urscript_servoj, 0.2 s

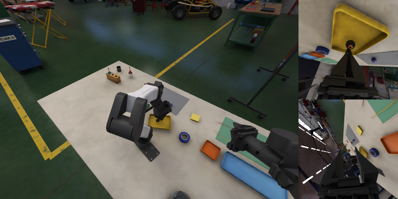R joints 44 -7 130 -6 71 -89, 371 21 172, 38 82 -43, -33 -31 -89, 38. L joints -28 -29 145 53 60 -63, 229 333 40, 38 -36 -85, 62 78 -6, 3. Camera -107 61 647, 46 53 -72, 75 -66 0
servoj([0.7715, -0.1288, 2.2713, -0.1053, 1.2405, -1.5586]) # right
rq_move(127) # right
servoj([-0.4890, -0.5008, 2.5343, 0.9177, 1.0514, -1.0935]) # left
rq_move(246) # left

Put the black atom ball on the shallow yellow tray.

servoj([-0.4871, -0.4706, 2.5673, 0.8561, 1.0506, -1.0926]) # left
rq_move(255) # left
